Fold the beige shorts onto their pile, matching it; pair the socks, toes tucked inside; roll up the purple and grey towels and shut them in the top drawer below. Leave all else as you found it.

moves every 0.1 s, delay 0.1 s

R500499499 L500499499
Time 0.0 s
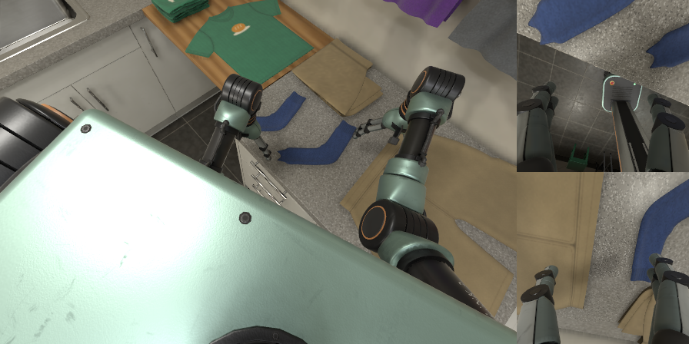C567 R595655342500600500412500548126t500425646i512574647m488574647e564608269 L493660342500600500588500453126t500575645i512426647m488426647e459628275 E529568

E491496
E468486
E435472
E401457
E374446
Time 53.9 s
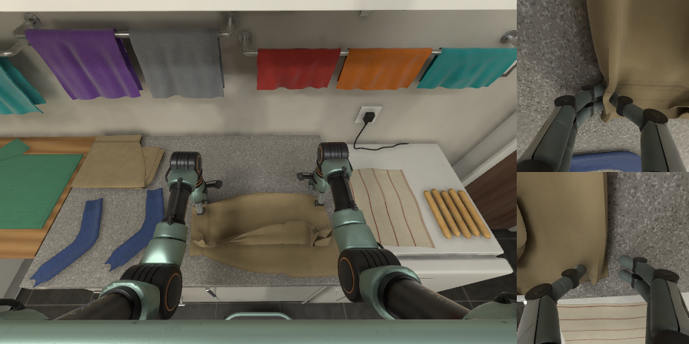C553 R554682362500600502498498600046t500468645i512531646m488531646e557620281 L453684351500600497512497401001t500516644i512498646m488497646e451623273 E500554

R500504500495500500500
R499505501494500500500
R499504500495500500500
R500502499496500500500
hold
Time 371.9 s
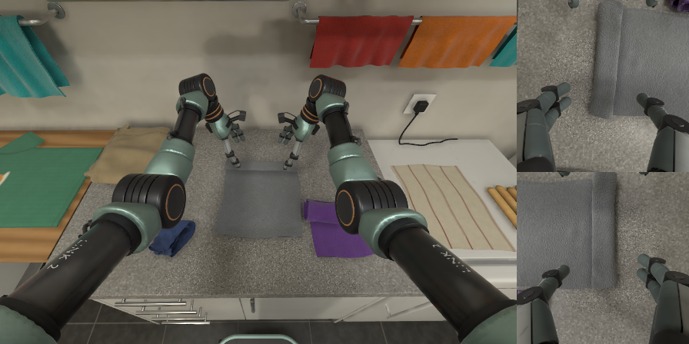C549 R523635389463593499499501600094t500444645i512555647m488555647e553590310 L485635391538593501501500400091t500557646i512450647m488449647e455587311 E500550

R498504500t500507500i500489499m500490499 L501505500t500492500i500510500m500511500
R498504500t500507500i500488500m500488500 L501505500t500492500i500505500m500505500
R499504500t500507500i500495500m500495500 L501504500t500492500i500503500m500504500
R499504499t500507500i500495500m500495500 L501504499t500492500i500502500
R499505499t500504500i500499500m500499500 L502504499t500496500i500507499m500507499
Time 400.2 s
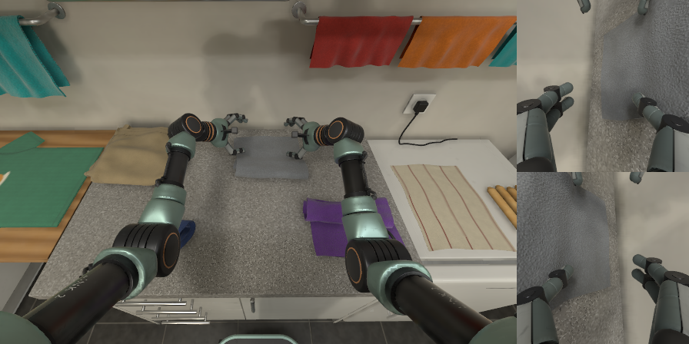C549 R529635404451566557499434575085t500449645i512550647m488551647e559612293 L487635408557562554501565424085t500552646i512450646m488449647e451607297 E500550

R501496484483501497500 L507497483483500501500
R501496484482501498500 L507497483483500501500
R501496484482501498500 L506497483483500501500
R501497484483501498500 L507496483483500501500
R501497484483501498500 L507496483483500501500
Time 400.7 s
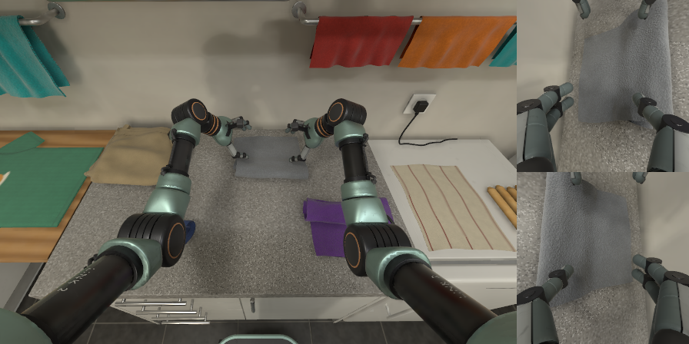C549 R530634396456583534498461592085t500449645i512550647m488551647e558606299 L491634399556576534501540408085t500552646i512450646m488449647e454602301 E500550

R502496484483501498500 L507497483483499501500
R501497486485501498500 L506497485485499501500
R501498489489501498500 L505497488488500501500
R500498493493501498500 L503498492493501501500
R500498496497500499500
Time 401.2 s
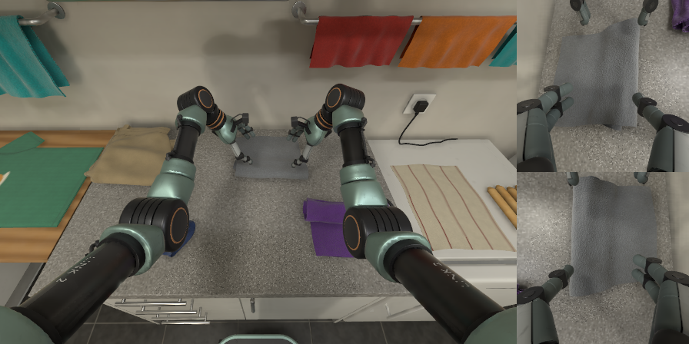C549 R531633389459590514499485599085t500449645i512550647m488551647e557601304 L494633392554583513501515401085t500552646i512450646m488449647e455596305 E500550

hold
L500499499500500500500
hold
hold
R500504497t500494500i500506500m500506500 L499503497t500506500i500494500m500494500
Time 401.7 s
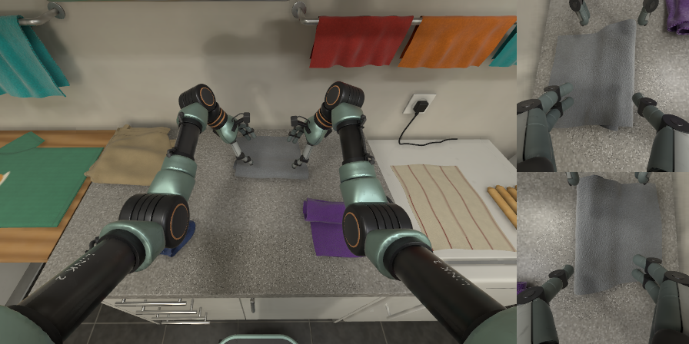C549 R531633389460591512499486599085t500449645i512550647m488551647e557600304 L494633392554583512501514401085t500552646i512450646m488449647e455595305 E500550

R500509496499500500500 L499508494499500500500
R500514494498500500500 L500514492
R500517494498500500500 L500517492499499501500
R500520495498500500500 L500520493498499501500i500499500
R500520496498500500500 L500519495498500501500
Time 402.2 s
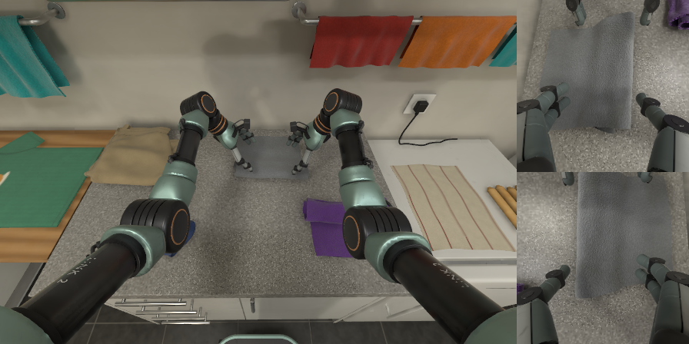C549 R531640387460591510499489599096t500443646i512556647m488556647e558602303 L494640389553584511502512401096t500558646i512444646m488444647e456599303 E500550

R500520498 L500520497
R500520498 L500519498
R500515498500500500500 L500515499
R500509498 L500510499
R500504499 L499504498
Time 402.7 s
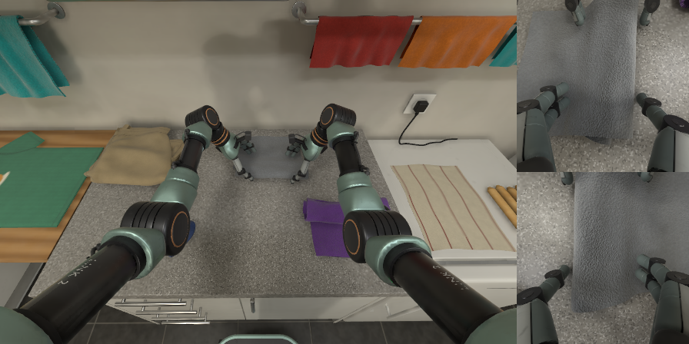C549 R531650386459591508499491600096t500443646i512556647m488556647e558603302 L494650389553584510501511401097t500558646i512444647m488444647e455598303 E500550

hold
hold
hold
Rt500506500i500496500m500496500 Lt500495500i500504500m500504500
R500501498t500514500i500488500m500489500 L500500498501500500500t500487500i500512500m500512500
Rt500513500i500488500m500489500 Li500512500m500512500
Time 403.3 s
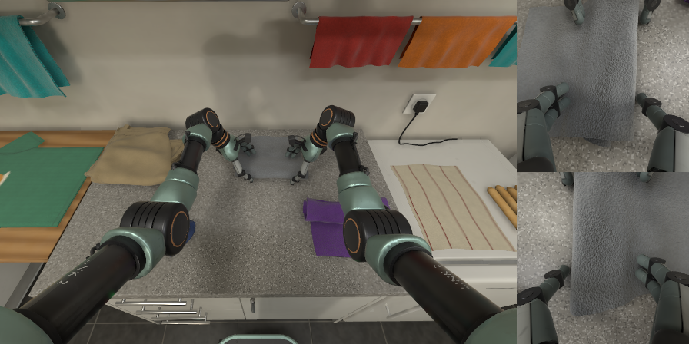C549 R531651387459591507499491600093t500444645i512554647m488554647e558603302 L494650389553584510501511401093t500556646i512446647m488446647e455599303 E500550

R500501498502500500500i500488500m500489500 L500499498501500500500i500512500m500512500
Rt500506500i500488500m500488500 Lt500495500i500512500m500512500
R500501499502500500500t500505500i500488500m500488500 L501499499502500500500t500496500i500512500m500512500
Rt500507500i500488500m500488500 L501499498t500494500i500512500m500512500
R500501498502500500500t500510500i500488500m500488500 Lt500492500i500512500m500512500
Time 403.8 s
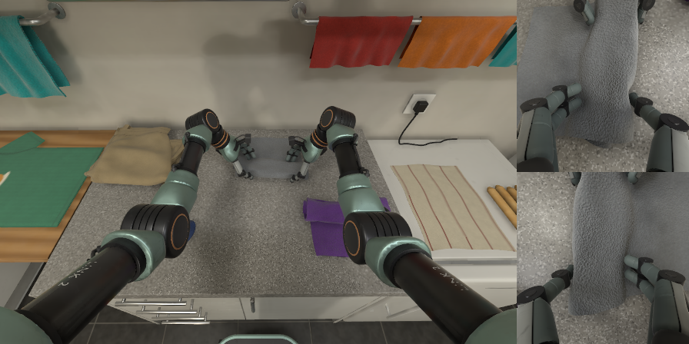C549 R531650386459591509499490599064t500454645i512535647m488536647e558604301 L494650388553584512501513401062t500544646i512465647m488464647e456601302 E500550

Rt500512501i500490500m500488500 L500500498501500500500t500489500i500510500m500511500
Rt500512501i500495500m500494500 Lt500488500i500505500m500505500
R500501499502500500500t500512500i500496500m500495500 L499499498502500500500t500488500i500503500m500504500
Ri500499500m500499500 Lt500495499i500505499m500506499
R500501498502500500500t500512497i500489497m500488497 L500499498502500500500t500484495i500516496m500517496
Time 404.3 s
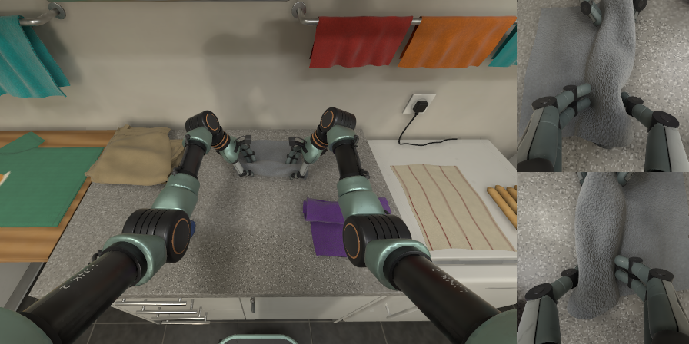C549 R531650386459591511498488599039t500469646i512524647m488525647e558605300 L494650388553584513501515401036t500528646i512476647m488475647e456602300 E500550

R500501498502501500500t500522492i500479493m500479493 Lt500474489i500524491m500525491
R500500498502500500500t500528488i500475490m500474490 L500500498501500500500i500520493
R500500498502500499500t500517494i500484495m500483495 L499499498501500500500t500487496i500512497m500513496
R500499498502500499500t500507498i500491498m500491498 Lt500494499i500506499m500508498
R500499497502500500500t500503501i500494500m500495500 L498498498t500498500i500503500m500505499
